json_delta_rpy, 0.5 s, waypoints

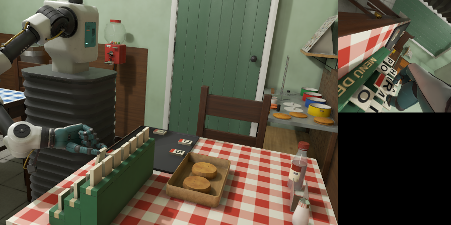R 407 -453 114, 100 4 -9, -4 100 -8, 20, tips 16 21 124, 16 66 126, 6 45 63, -10 43 56, -22 42 51. Base. Camera 853 -1178 498, -29 91 -29, 94 33 7

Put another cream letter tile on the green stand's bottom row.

{"arm": {"position": {"x": 13.9, "y": 0.3, "z": -12.9}, "rotation": {"roll": 0.0, "pitch": 0.5, "yaw": -0.3}, "grip": 0.04, "thumb": {"thumb_x": 1.7, "thumb_y": 19.0, "thumb_z": -4.1}, "index": {"index_x": 2.1, "index_y": -17.2, "index_z": -5.1}, "middle": {"middle_x": 0.0, "middle_y": 0.1, "middle_z": 0.0}, "ring": {"ring_x": -0.3, "ring_y": -0.5, "ring_z": 0.4}, "little": {"little_x": 0.6, "little_y": -0.7, "little_z": 0.1}}}
